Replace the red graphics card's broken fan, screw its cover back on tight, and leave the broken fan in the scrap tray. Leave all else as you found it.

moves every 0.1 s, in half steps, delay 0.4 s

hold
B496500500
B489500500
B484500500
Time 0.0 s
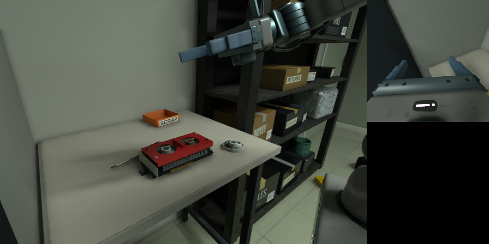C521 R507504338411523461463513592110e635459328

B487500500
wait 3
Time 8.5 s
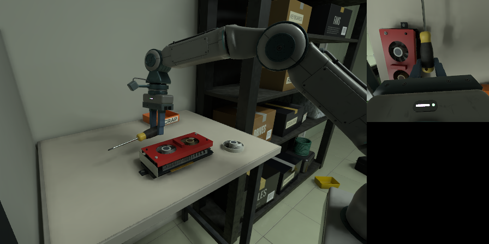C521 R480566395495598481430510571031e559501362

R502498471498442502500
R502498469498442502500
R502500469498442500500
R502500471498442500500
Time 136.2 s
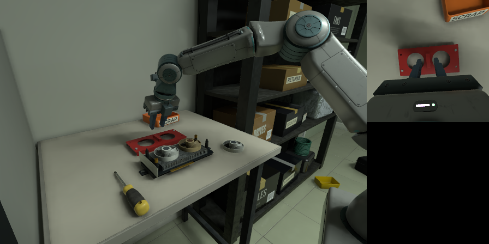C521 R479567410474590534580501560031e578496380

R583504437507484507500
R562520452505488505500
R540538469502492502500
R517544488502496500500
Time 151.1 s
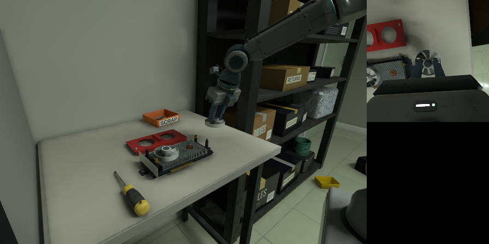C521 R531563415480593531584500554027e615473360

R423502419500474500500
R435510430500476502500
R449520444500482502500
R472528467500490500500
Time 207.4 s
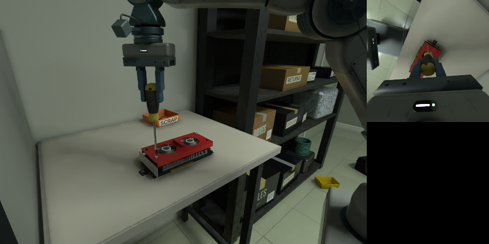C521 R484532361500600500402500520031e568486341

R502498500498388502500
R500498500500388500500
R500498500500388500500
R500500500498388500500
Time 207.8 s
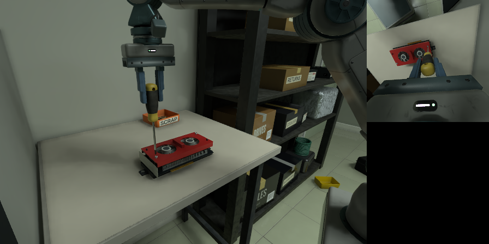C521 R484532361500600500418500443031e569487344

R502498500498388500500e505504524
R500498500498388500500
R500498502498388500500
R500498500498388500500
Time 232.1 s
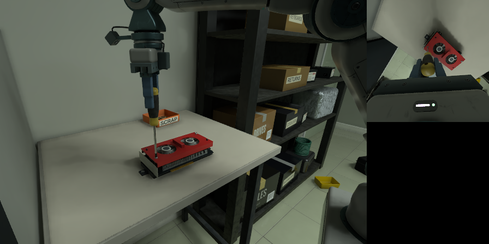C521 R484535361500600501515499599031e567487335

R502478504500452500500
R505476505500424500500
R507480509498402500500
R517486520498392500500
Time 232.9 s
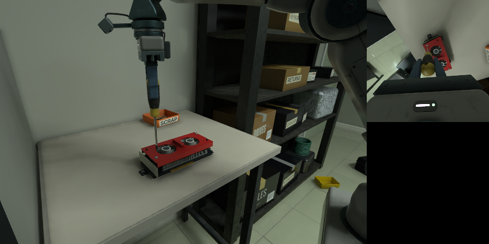C521 R485529362500600500464500593031e567487338

R531498538498390500500
R531498538498390500500
R531498538498388500500
R531498540498388500500
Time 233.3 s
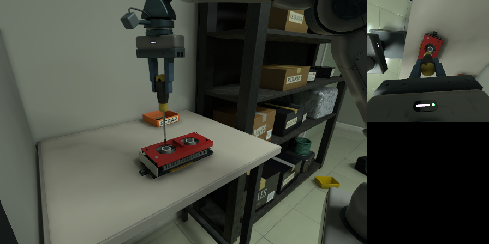C521 R490528370500600500408500540031e573484343

R531500540498390500500
R531500538498390500500
R531498538498388500500
R531498538498388502500
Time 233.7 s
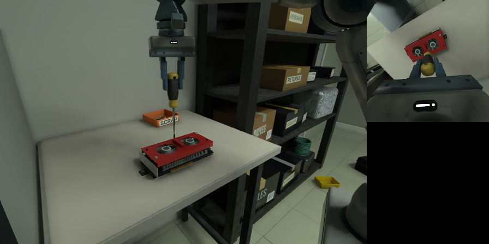C521 R497527378500600500408500462031e578481348

R531498538498390502500
R531498536500390500500
R529498535500390500500
R526498533498388500500
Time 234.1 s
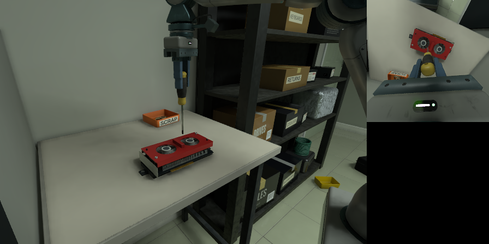C521 R502528385500600500454500411031e583480352

R524498531498388502500
R519500526498390502500
R516498518500390502500
R512498515500390500500
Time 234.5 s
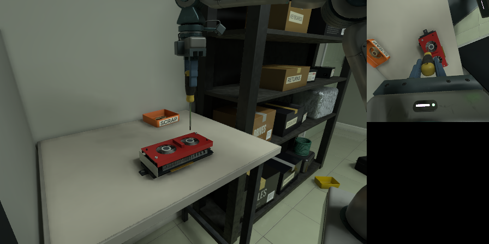C521 R509528394500600500540500409031e588479356

R510498513498388500500
R505500509498388500500
R502500504498390502500
R502498498498390502500
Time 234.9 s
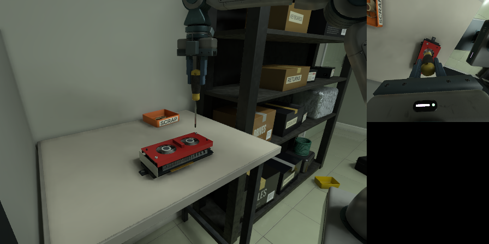C521 R514527399500600500594500465031e591479359

R500498500498394502500e510504519
R500500500500420500500
R500500500500448500500e512510533
R500500498500462500500e521520556
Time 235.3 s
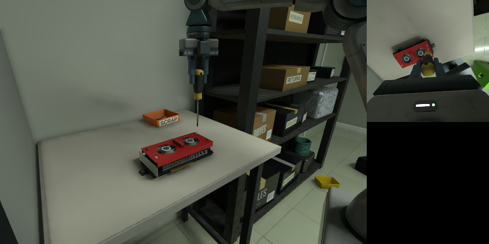C521 R515527401500600500594500534031e593479362

R502496504498478500500e519518552
R502496502498492502500
hold
R499500496500498500500
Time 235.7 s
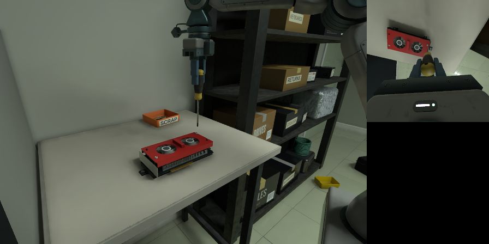C521 R515528401500600500551500586031e595480366

R498500500
hold
hold
hold
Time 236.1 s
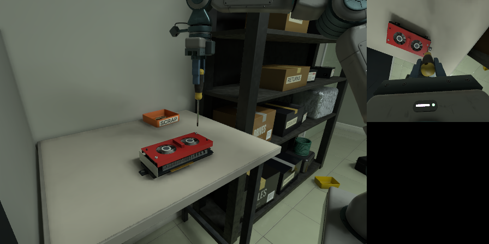C521 R515527401500600500542500591031e598482373

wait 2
R498508500
R496518502
R494520503
R494516503
hold
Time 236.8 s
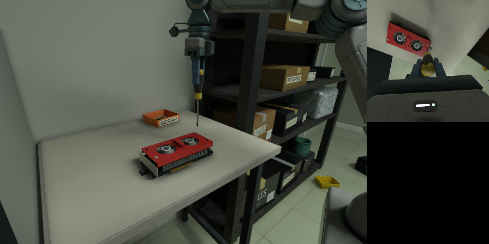C521 R515528401500600500541500591031e597482373

R500502502
hold
hold
hold
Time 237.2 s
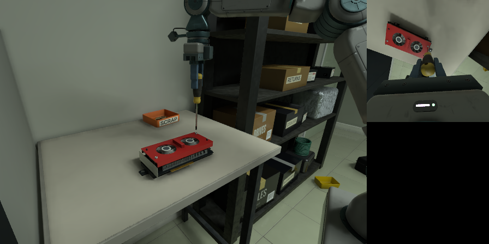C521 R514531402500600500541500591031e597483374

hold
R498500500
R498502500
R500506498
R504508498
R504508498
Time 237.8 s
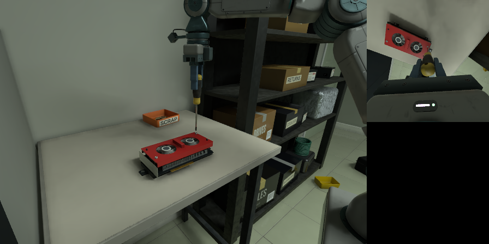C521 R514532402500600500541500591031e597483374

R502506500
R502506500
R502508498
R504510498
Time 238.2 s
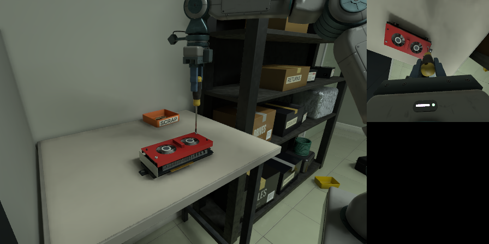C521 R514533402500600500541500591031e597483374

R500498500
R498498502
hold
hold
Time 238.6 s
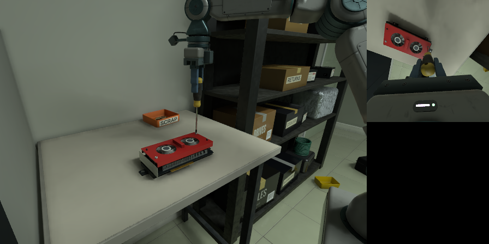C521 R514534401499600500541500591031e598482374

hold
hold
R500504500
R500506500
R502508500500514500500
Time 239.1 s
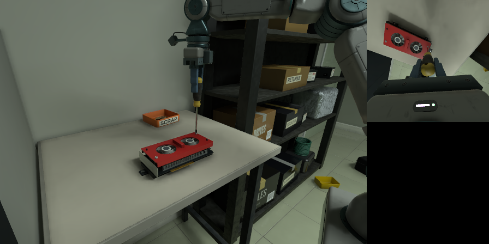C521 R514534402500600500541500591031e597483374

R502508500500532500500
R502508500500552498500
R500508500500570498500
R500508500500590498500
R500508500500604498500
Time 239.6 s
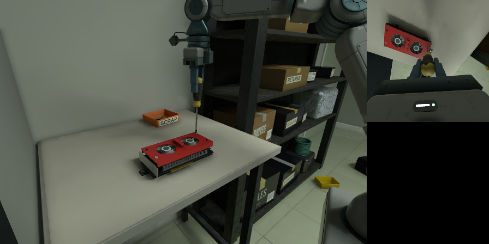C521 R514534401499600500547500588031e597482374

R500508500500610498500
R500508500500612498500
R500508500500612498500
R500508500500612498500
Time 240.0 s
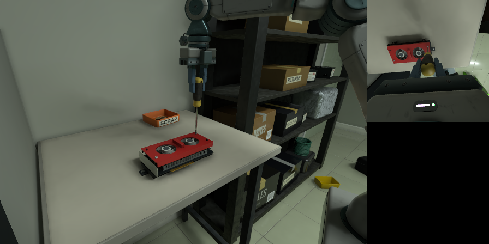C521 R514534401499600500586501551031e597481370

R500508500500612498500
R500508500500610498500
R498508500500610498500
R498508500500612498500
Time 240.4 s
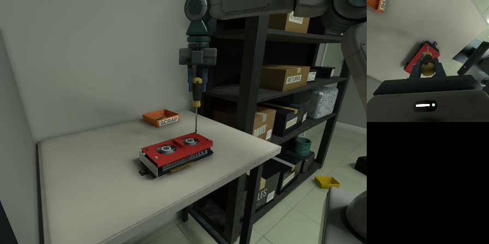C521 R514534401499600500597501475031e595480366

R500508500500612498500
R500508500500612498500
R500508500502612498500
R500508500502612498500
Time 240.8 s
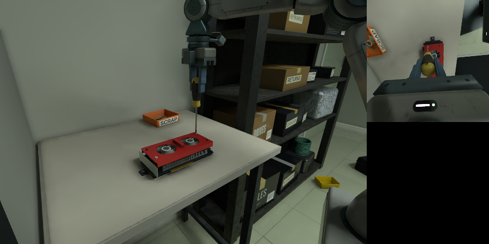C521 R514534401500600500550500413031e593479363

R500508502502612498500
R500508502500612498500
R500508502502612498500
R500508500502612498500e497498494
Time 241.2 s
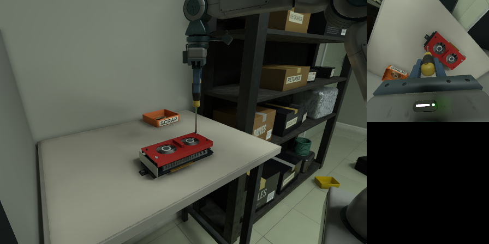C521 R514534401500600500473500404031e592479360

R500508502502612498500
R500508502500612498500
R500508502502612498500
R500508500502610498500
